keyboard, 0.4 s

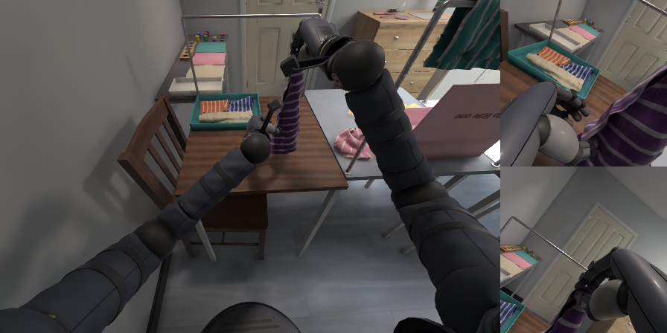R 115 176 531, -13 67 73, -12 -74 66, 0, tips 16 44 122, 20 57 124, 4 55 124, -12 53 122, -27 55 110. L 77 392 531, 65 49 58, 66 0 -75, 33, tips 15 -23 124, 21 -71 125, 4 -72 125, -13 -69 122, -27 -72 109. Base. Head -4 48. Camera 1347, 0 74 67, 100 0 0

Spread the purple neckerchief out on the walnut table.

L> a2 r1 s2 i1 q4 x9 thumb 0 -4 0 index 0 3 0 middle 0 3 0 ring 0 3 0 little 0 3 0
